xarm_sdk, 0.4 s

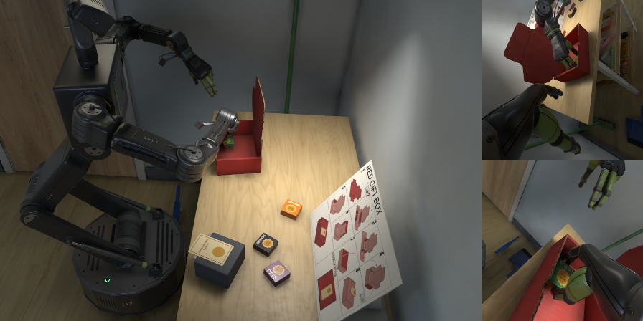R 461 45 813, 10 4 -99, -1 100 4, 57, tips 15 16 124, 24 92 128, 6 84 126, -10 43 56, -22 42 51. L 394 275 918, 29 16 -94, -57 82 -4, 96, tips 15 12 123, 24 -106 124, 7 -106 125, -10 -40 66, -21 -39 60. Base. Camera 360 -1264 1888, 9 74 -67, 99 -11 2
right.set_servo_cartesian([461.2, 44.8, 812.7, 177.7, 5.5, -179.8])
right.set_gripper_position(504)
right.move_thumb(15.3, 15.9, 124.3)
right.move_index(23.6, 92.2, 127.6)
right.move_middle(5.9, 83.5, 125.5)
right.move_ring(-10.5, 42.9, 55.7)
right.move_little(-22.1, 42.0, 51.1)
left.set_servo_cartesian([394.0, 275.5, 917.9, -177.8, 19.3, -144.8])
left.set_gripper_position(850)
left.move_thumb(15.1, 12.2, 122.8)
left.move_index(23.6, -105.5, 124.3)
left.move_middle(6.6, -106.1, 125.1)
left.move_ring(-9.8, -40.1, 65.6)
left.move_little(-21.1, -39.3, 59.6)
base.move(0.0, 0.0, 0.0)

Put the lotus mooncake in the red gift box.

right.set_servo_cartesian([460.7, 44.5, 807.6, 177.7, 5.6, -179.9])
right.set_gripper_position(373)
right.move_thumb(15.1, 26.9, 122.7)
right.move_index(23.6, 92.1, 127.6)
right.move_middle(6.0, 72.6, 123.5)
right.move_ring(-9.8, 42.3, 55.9)
right.move_little(-21.6, 42.0, 51.3)
left.set_servo_cartesian([394.0, 275.5, 917.7, -177.8, 19.3, -144.8])
left.move_thumb(15.0, 12.5, 122.8)
left.move_index(23.4, -105.4, 124.2)
left.move_middle(6.5, -105.9, 125.0)
left.move_ring(-9.9, -40.6, 65.1)
left.move_little(-20.8, -39.4, 59.6)
